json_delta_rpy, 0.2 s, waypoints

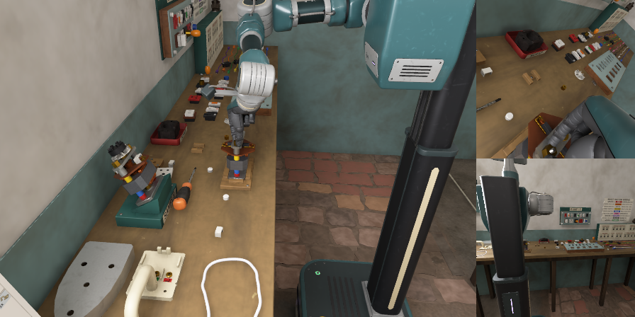R 432 84 934, 1 1 -100, 34 -94 0, 2, tips 13 35 124, 16 58 125, 6 45 62, -10 43 56, -22 42 51. Base. Camera 347 924 1375, 8 -86 -51, -100 -10 0

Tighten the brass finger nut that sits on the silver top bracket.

{"arm": {"position": {"x": -0.7, "y": -0.1, "z": -0.1}, "rotation": {"roll": 0.0, "pitch": 0.0, "yaw": -0.3}, "grip": 0.00, "thumb": {"thumb_x": 6.0, "thumb_y": 17.0, "thumb_z": -6.5}, "index": {"index_x": 1.9, "index_y": -15.5, "index_z": -6.4}, "middle": {"middle_x": 0.0, "middle_y": 0.0, "middle_z": -0.1}, "ring": {"ring_x": -0.1, "ring_y": 0.3, "ring_z": -0.2}, "little": {"little_x": 0.7, "little_y": -0.9, "little_z": 0.6}}, "base": {"forward": -0.1, "left": 0.3, "turn_left": 0.0}}
